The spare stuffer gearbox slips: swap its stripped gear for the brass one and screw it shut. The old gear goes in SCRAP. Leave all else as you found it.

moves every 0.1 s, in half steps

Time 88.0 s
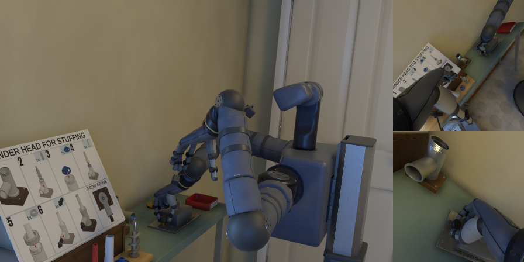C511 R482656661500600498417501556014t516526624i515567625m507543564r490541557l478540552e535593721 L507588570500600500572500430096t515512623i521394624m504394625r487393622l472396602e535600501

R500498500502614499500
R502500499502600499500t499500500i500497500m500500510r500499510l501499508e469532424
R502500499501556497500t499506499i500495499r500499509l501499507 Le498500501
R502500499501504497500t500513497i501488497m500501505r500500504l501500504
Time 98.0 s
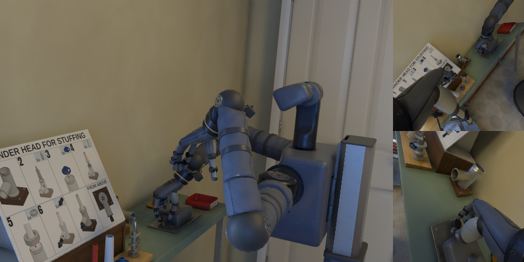C511 R482656661500600500407500464010t516529624i516565625m506543567r491540559l479540553e547593737 L507588570500600500572500430096t515512623i521394624m504394625r487393622l472396602e535600501

R498498501498480501500t500499500i500501500m500500502r500500502l500500501
R500500500498532501500t500498500r500500502l500500502e491522493
R500500500500578500500t500499500i500501500
R498500501499604498500
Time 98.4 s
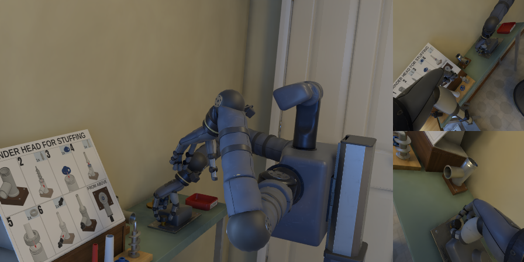C511 R482656661500600500401500486014t516527624i516567625m506543569r491540561l479540555e545595735 L507588570500600500571500430096t515512623i521394624m504394625r487393622l472396602e535599501

R497498499500614500500
R499500498500616500500l501500500
R499500498502616499500t500501500i500499500e447502405
R500500500502614499500e456498406
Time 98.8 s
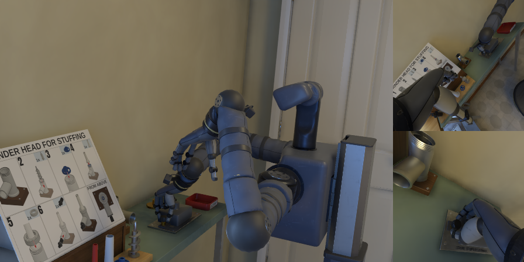C511 R482656661500600498430501572014t516527624i516567625m506543569r491540561l479540555e534596719 L507588570500600500572500430096t515512623i521394624m504394625r487393622l472396602e535599501

R500498500502612499500t499499500i499500500m500500505r500500504l500499504 Le498502501
R500498500502580499500i499497500r499500505
R502500499t499505499i500496499
R503500501502474499500t500513497i501488497m500501499r500501499l500501499
